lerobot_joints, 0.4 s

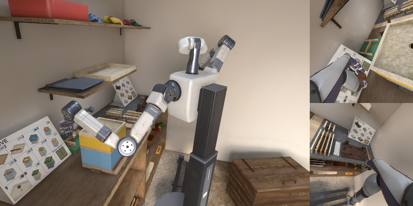R joints 1 140 -38 122 -28 7 155, 412 -469 347, 0 0 -100, 100 0 0, 96, tips 15 -12 123, 21 106 124, 4 106 125, -13 107 122, -28 104 102. L joints -6 46 51 96 63 -94 -34, 384 615 260, 1 1 -100, -99 14 -1, 23, tips 16 -26 124, 21 -62 125, 4 -67 125, -13 -59 122, -28 -62 109. Torso joints 812. Base. Camera -586 963 835, 65 -67 -36, -70 -71 5
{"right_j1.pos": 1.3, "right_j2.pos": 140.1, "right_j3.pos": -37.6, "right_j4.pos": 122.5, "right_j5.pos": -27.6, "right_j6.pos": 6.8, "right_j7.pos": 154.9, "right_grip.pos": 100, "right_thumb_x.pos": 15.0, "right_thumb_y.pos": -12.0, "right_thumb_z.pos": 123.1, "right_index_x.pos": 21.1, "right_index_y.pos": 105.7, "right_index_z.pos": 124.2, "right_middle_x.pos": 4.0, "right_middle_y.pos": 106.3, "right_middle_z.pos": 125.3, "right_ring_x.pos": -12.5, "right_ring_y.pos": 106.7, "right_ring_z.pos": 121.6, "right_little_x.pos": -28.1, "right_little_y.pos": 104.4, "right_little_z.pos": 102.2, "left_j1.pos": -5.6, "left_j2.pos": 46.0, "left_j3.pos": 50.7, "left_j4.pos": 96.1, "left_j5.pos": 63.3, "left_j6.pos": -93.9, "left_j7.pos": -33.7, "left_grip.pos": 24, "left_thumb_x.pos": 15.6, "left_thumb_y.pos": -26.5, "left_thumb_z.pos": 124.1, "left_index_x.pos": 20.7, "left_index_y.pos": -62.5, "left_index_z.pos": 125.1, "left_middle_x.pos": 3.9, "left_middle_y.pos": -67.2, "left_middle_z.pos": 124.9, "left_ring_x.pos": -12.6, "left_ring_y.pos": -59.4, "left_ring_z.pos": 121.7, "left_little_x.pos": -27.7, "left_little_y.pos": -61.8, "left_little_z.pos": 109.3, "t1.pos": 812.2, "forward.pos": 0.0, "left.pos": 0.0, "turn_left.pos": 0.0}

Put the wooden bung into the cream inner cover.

{"right_j1.pos": 1.4, "right_j2.pos": 140.2, "right_j3.pos": -37.7, "right_j4.pos": 122.6, "right_j5.pos": -27.6, "right_j6.pos": 6.9, "right_j7.pos": 154.9, "right_grip.pos": 100, "right_thumb_x.pos": 14.9, "right_thumb_y.pos": -12.0, "right_thumb_z.pos": 123.1, "right_index_x.pos": 21.1, "right_index_y.pos": 105.6, "right_index_z.pos": 124.2, "right_middle_x.pos": 3.9, "right_middle_y.pos": 106.3, "right_middle_z.pos": 125.3, "right_ring_x.pos": -12.6, "right_ring_y.pos": 106.7, "right_ring_z.pos": 121.6, "right_little_x.pos": -28.1, "right_little_y.pos": 104.3, "right_little_z.pos": 102.2, "left_j1.pos": -9.8, "left_j2.pos": 45.3, "left_j3.pos": 52.4, "left_j4.pos": 115.4, "left_j5.pos": 64.5, "left_j6.pos": -99.1, "left_j7.pos": -14.8, "left_grip.pos": 9, "left_thumb_x.pos": 16.2, "left_thumb_y.pos": -31.7, "left_thumb_z.pos": 123.0, "left_index_x.pos": 20.4, "left_index_y.pos": -59.5, "left_index_z.pos": 124.2, "left_middle_x.pos": 4.1, "left_middle_y.pos": -64.4, "left_middle_z.pos": 124.0, "left_ring_x.pos": -12.6, "left_ring_y.pos": -60.0, "left_ring_z.pos": 121.7, "left_little_x.pos": -27.7, "left_little_y.pos": -62.2, "left_little_z.pos": 109.4, "t1.pos": 812.0, "forward.pos": 0.0, "left.pos": -0.1, "turn_left.pos": 0.0}
